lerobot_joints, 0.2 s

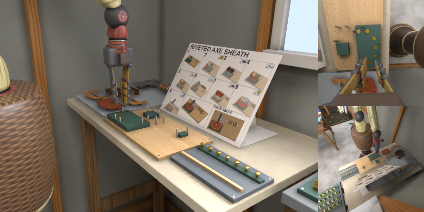R joints 2 6 38 111 0 24 92, 453 -11 80, 0 0 -100, -100 6 0, 24. Torso joints 284. Base. Camera -28 -859 371, 58 75 -32, 79 -61 0
{"j1.pos": 1.5, "j2.pos": 6.4, "j3.pos": 37.6, "j4.pos": 111.4, "j5.pos": 0.1, "j6.pos": 24.5, "j7.pos": 91.7, "grip.pos": 18, "t1.pos": 283.6, "forward.pos": 0.0, "left.pos": 0.0, "turn_left.pos": 0.0}

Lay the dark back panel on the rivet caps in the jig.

{"j1.pos": -4.6, "j2.pos": 9.1, "j3.pos": 36.3, "j4.pos": 107.8, "j5.pos": 0.7, "j6.pos": 27.0, "j7.pos": 97.3, "grip.pos": 48, "t1.pos": 283.5, "forward.pos": 0.0, "left.pos": 0.0, "turn_left.pos": 0.0}
